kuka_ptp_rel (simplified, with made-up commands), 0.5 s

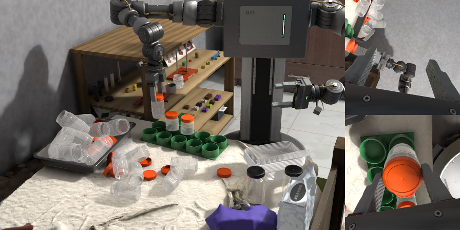R joints 123 78 -135 136 -76 -4 67, 308 -450 175, -1 1 -100, -98 21 1, 55. L joints 65 50 -103 119 17 8 163, 468 55 268, 26 -97 0, 22 6 97, 76. Torso joints 497. Base. Camera 1983 2 923, -88 -20 -44, -20 98 -5

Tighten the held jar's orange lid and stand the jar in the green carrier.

R: PTP_REL {A1 -20.53, A2 -1.07, A3 8.47, A4 -5.56, A5 7.61, A6 -8.64, A7 -5.04}
R: GRIP(45.5)
L: PTP_REL {A1 0.28, A2 0.09, A3 0.10, A4 0.24, A5 -0.15, A6 -0.19, A7 0.25}
SET_torso({t1 -2.7})
